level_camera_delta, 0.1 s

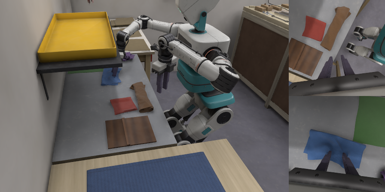R -197 738 1366, -26 96 -6, -21 0 98, 46. L 98 614 974, -2 100 9, 69 -5 73, 35. Base. Camera 756, 1 56 83, 100 -1 0

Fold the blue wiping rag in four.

R500501500500500499501 L500500500 B500500500
